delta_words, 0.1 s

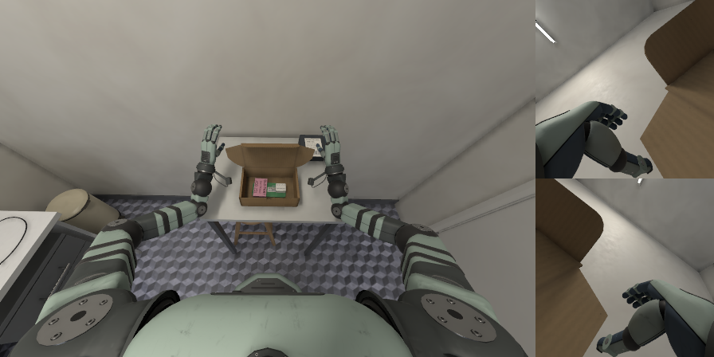R 197 467 497, -25 7 97, 2 -100 8, 68, tips 13 -1 104, 17 80 105, 3 80 105, -10 80 102. L -177 468 502, 28 9 96, 1 99 -10, 68, tips 13 1 104, 18 -80 106, 3 -80 105, -10 -80 102. Base. Head 0 56. Camera 686, 0 83 56, 100 0 0

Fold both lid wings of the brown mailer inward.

R left 9 down 1 near 10 tipaway 0 open 1t500499500i500499500m500500500r500500500 L right 7 near 8 open 1t500500500i500500500m500500500r500500500 B500500500
